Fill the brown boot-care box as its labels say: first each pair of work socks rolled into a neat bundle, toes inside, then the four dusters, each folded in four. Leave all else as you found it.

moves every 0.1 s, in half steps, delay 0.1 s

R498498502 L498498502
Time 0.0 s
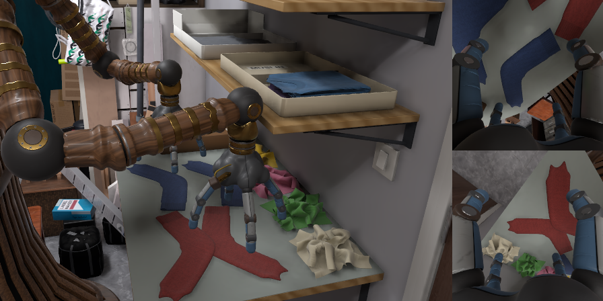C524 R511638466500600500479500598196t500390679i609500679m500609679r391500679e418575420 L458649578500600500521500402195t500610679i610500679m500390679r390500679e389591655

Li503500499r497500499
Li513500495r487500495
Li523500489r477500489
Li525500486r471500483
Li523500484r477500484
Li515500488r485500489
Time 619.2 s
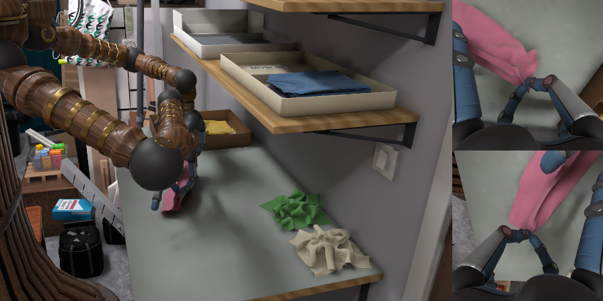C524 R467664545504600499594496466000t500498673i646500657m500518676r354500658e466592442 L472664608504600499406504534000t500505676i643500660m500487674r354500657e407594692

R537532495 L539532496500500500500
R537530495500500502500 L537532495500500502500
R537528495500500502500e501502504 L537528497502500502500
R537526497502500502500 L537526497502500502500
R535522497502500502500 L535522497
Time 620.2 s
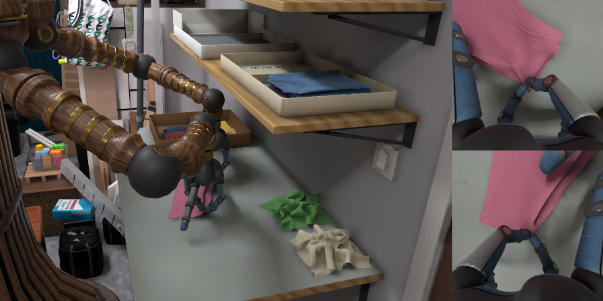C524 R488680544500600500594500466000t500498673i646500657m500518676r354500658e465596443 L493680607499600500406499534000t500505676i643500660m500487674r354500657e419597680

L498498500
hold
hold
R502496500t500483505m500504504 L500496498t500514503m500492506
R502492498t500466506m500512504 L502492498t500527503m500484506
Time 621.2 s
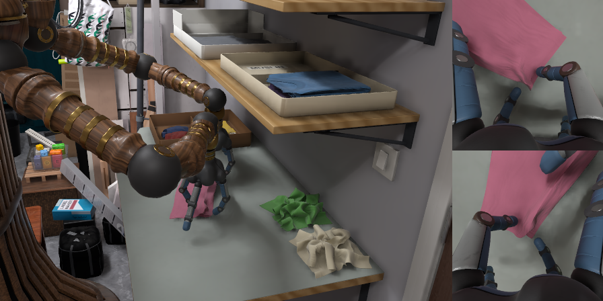C524 R489679543500600500594500466058t500459679i646500657m500536679r354500658e465595443 L494679607500600500406500534056t500539678i643500660m500463679r354500657e420597679

hold
hold
hold
hold
R500474500e508482501 L500482500e508486499
R503452496e510470498 L502468502
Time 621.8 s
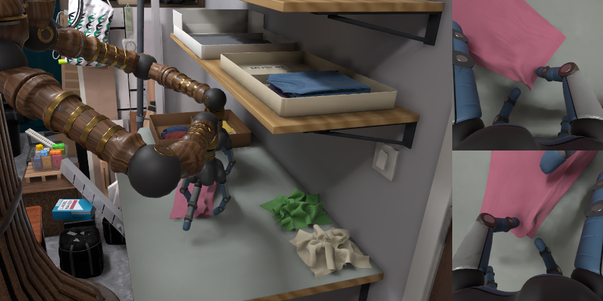C524 R489679543500600500594500466054t500463679i646500657m500537679r354500658e465595443 L494678607500600500406500534055t500537679i643500660m500463679r354500657e420597679

R504454486501494494500 L502466502
R506470475504488488500 L498472500500502500500
R514478449506486485500 L496480497500508500500
R521480426505486482500e463478424 L495488493500514498500
R525484415505484481500e452474414 L492490489503518496500
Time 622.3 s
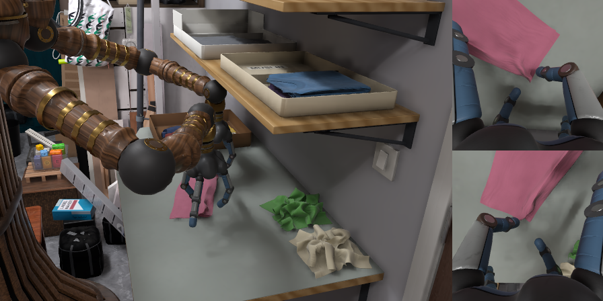C524 R492669535510599504596491474054t500463679i646500657m500537679r354500658e463589434 L495671607500600500408500538055t500537679i643500660m500463679r354500657e421593681

R527488413505482481500e444476413 L488492486503518496500
R528490419505482482500e447474425 L485492482500518498500
R529492429502482486500 L481494479500518498500
R528494437498482488500 L481496477500516498500
R526496445498484488500 L481498477500514498500
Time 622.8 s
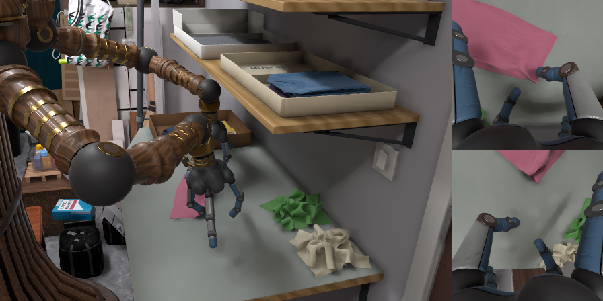C524 R501666513525596510597476491054t500463679i646500657m500537679r354500658e448581411 L491670602503600501416502554055t500537679i643500660m500463679r354500657e421591681

R528496450500486488500 L479498477500512498500
R525496455500488490500e472486472 L481498479500512498500
R512498475499492494500e488488486 L488498488
R503498494e500494498 L494498497500502500500
hold
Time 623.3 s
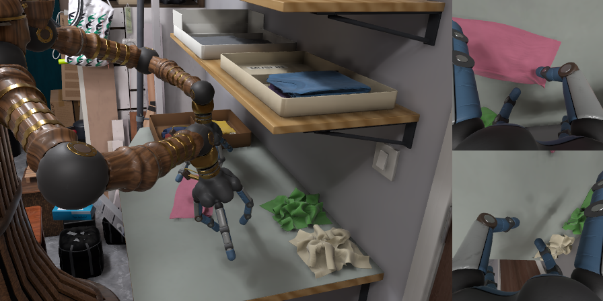C524 R507666502531594513595468502054t500463679i646500657m500537679r354500658e439577402 L487669596505600501421503562055t500537679i643500660m500463679r354500657e422591680

hold
hold
hold
hold
R495496503
hold
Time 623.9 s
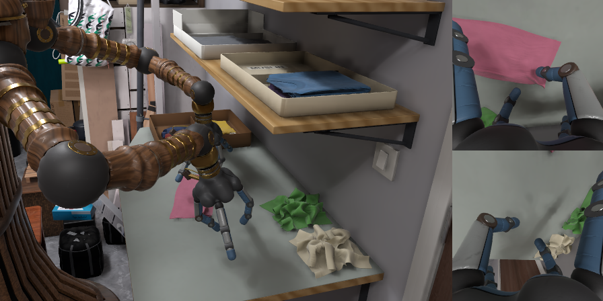C524 R507665502531594512595468502054t500463679i646500657m500537679r354500658e439577402 L487669596505600501421503562055t500537679i643500660m500463679r354500657e422591680

hold
hold
hold
L496500497500504500500
L495500491500512500500e505506491
L496498483500520500500e506514487
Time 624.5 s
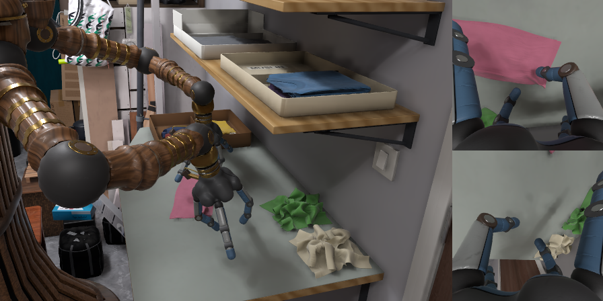C524 R507665503531594512595468502054t500463679i646500657m500537679r354500658e439577402 L487670596505600501423503564055t500537679i643500660m500463679r354500657e423591680

L495498477500528500500e507526479
L492500473502534500500e506534475
L491502468502538502500e506536471
L489500466502542502500e504538470
L487502466502544502500e503540468
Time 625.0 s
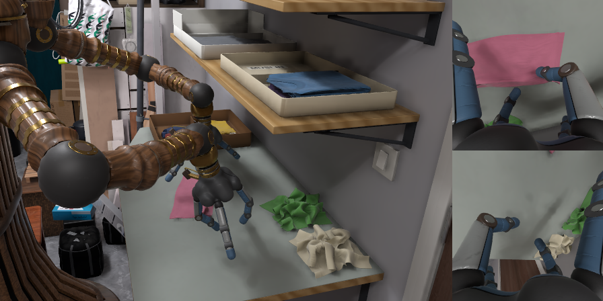C524 R507665503531594512595468502054t500463679i646500657m500537679r354500658e439577403 L486670588503600501447501584055t500537679i643500660m500463679r354500657e424598675

L487502466500544502500e501542468
L487502468500544502500e501540468
L486502472502542500500e501538468
L486502474502538502500e499534469
L487500478500534502500e498530473
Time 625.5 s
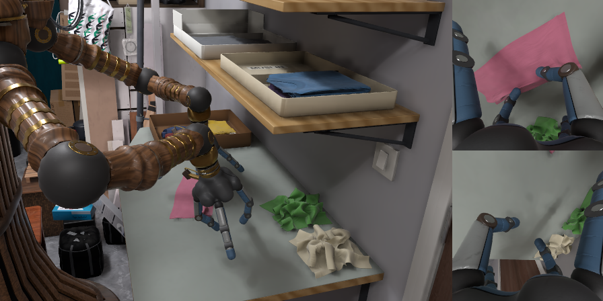C524 R507665503531594512595468502054t500463679i646500657m500537679r354500658e439577403 L482671579501600500486500599055t500537679i643500660m500463679r354500657e424609666

L489500482500528502500e497524479
L490502488500520500500e498518484
L493502493500512500500e500512488
L496498497500506500500e501506492
hold
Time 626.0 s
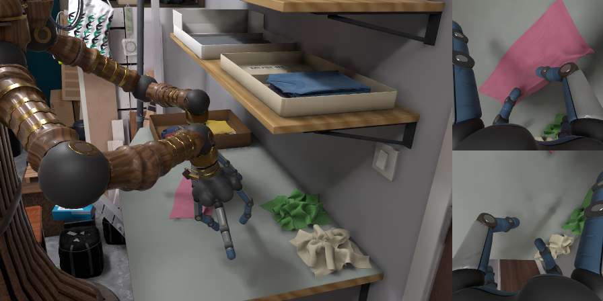C524 R507665503531594512595468502054t500463679i646500657m500537679r354500658e439577403 L480671575500600500508500600055t500537679i643500660m500463679r354500657e423615661

hold
L498500502
hold
hold
hold
L497498504
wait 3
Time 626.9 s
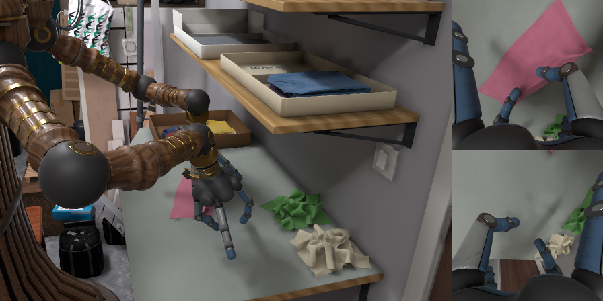C524 R507665503531594512595468502054t500463679i646500657m500537679r354500658e439577403 L480671575500600500508500600055t500537679i643500660m500463679r354500657e423615661

L496508501
L496518501
L498524500
L498526500
L496526501
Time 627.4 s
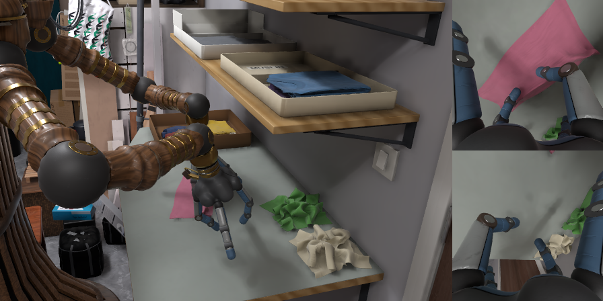C524 R507665503531594512595468502054t500463679i646500657m500537679r354500658e439577403 L480675575500600500508500600055t500537679i643500660m500463679r354500657e422617661

L496524501
L498522502
L498520502
L498512502
hold
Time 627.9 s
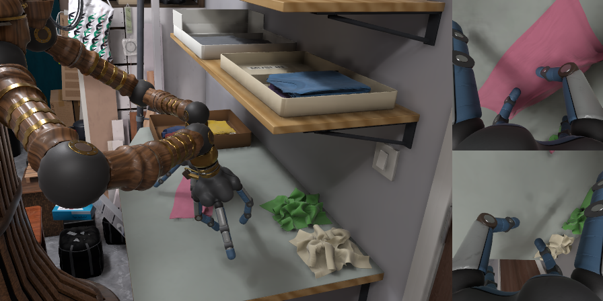C524 R507665503531594512595468502054t500463679i646500657m500537679r354500658e439577403 L480681575500600500508500600054t500537679i643500660m500463679r354500657e420620660

hold
Lt500495500i503500497m500504500
hold
Lt500495500m500505500
Lt500495500m500505500
Lt500495500
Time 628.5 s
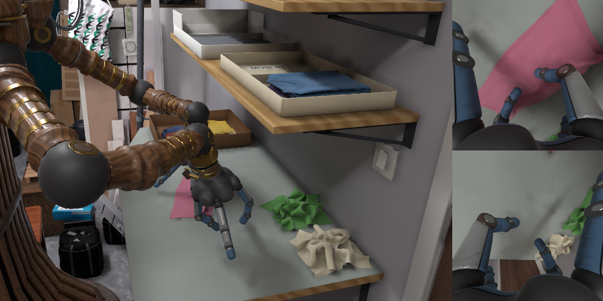C524 R507665503531594512595468502054t500463679i646500657m500537679r354500658e439577403 L480681575500600500508500600048t500533679i642500661m500466679r354500657e420620660

Lt500495500m500505500
Lt500494500m500505500
Lt500495500m500505500
Lt500494500m500505500
Lt500494500m500505500
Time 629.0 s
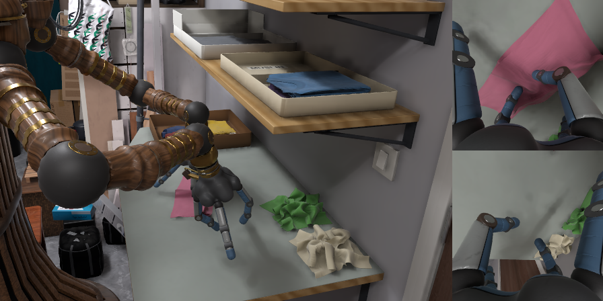C524 R507665503531594512595468502054t500463679i646500657m500537679r354500658e439577403 L480681575500600500508500600035t500526679i642500661m500471679r354500657e420620660

Lt500494500m500505500
Lt500494500m500505500
Lt500494500m500505500
Lt500494500m500505500
Lt500494500m500505500
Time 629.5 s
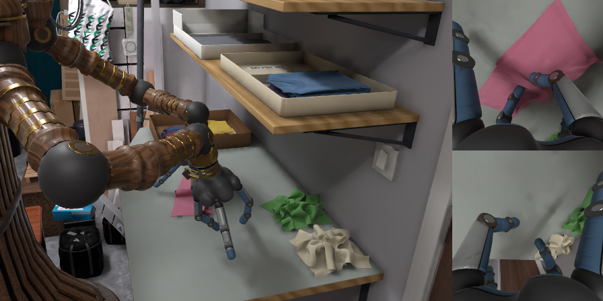C524 R507665503531594512595468502054t500463679i646500657m500537679r354500658e439577403 L480681575500600500508500600021t500517679i642500661m500477679r354500657e420620660

Lt500494499m500505500
Lt500494499m500505500
Lt500494500m500505500
Lt500495500m500499500
Lt500495500
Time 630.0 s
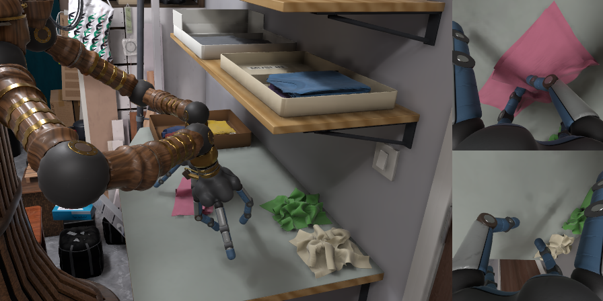C524 R507665502531594512595468502054t500463679i646500657m500537679r354500658e439577403 L480681575500600500508500600006t500509679i642500661m500483679r354500657e420620660

Lt500494500m500501499
Lt500489493i502500498m500517491r503500503
Lt500481485i498500501m500532480r507500506
Lt500474477i494500504m501542469
Lt500474479i493500505r508500506
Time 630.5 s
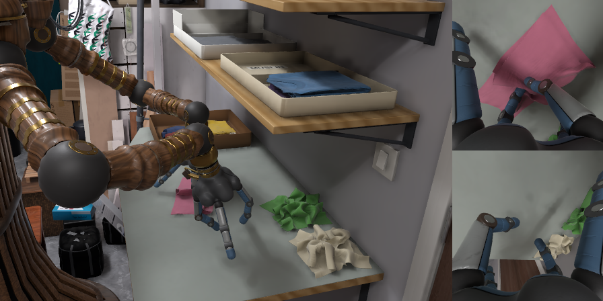C524 R507665503531594512595468502054t500463679i646500657m500537679r354500658e439577403 L480682575500600500508500600001t500504679i641500662m499483678r356500659e420620660

Li495500504r508500506
Li498500501m501539471r508500506
Lr508500505
Li500500499r508500505
Lr508500505
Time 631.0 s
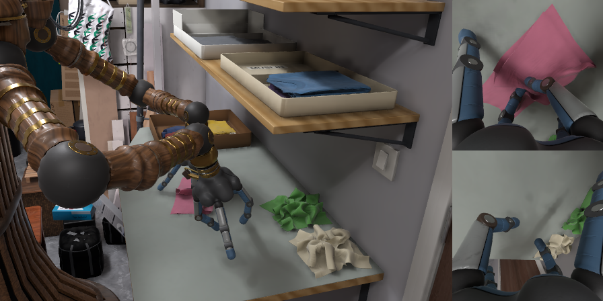C524 R507665503531594512595468502054t500463679i646500657m500537679r354500658e439577403 L480682575500600500508500600000t500504678i627500672m499485678r368500668e420620660

Li504500497r508500505
L498492502i505500497r509500505
L496474501501500496500r506500503
L496460499501500492500r504500502
R498498502 L494454499504502488500r503500501e511480510
